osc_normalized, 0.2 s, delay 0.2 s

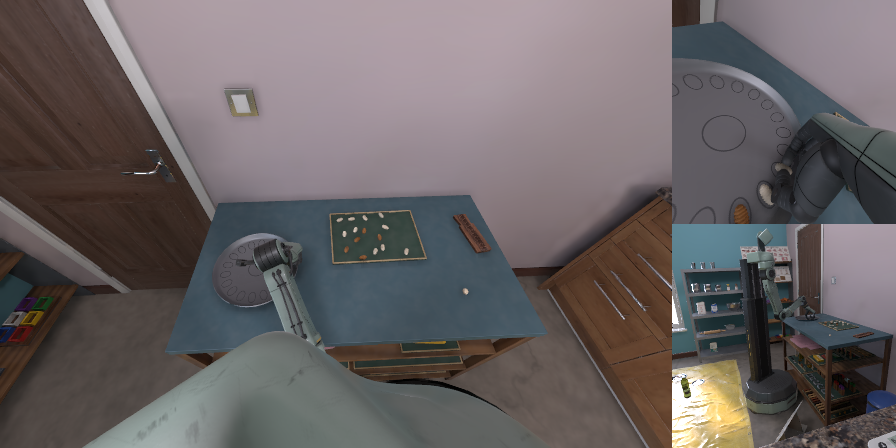R 192 519 829, -8 -9 -99, 67 73 -12, 0, tips 23 41 129, 24 69 131, 8 53 79, -14 51 70. Base. Camera 75 63 1602, 37 53 -76, 82 -58 0

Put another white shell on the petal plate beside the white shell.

[0.000, 0.000, 0.000, 0.000, 0.000, 0.000, 0.97, 0.000, -0.006, 0.000, 0.000, 0.007, 0.001, 0.000, 0.000, 0.000, 0.000, 0.000, 0.000, 0.000, 0.000, 0.000]
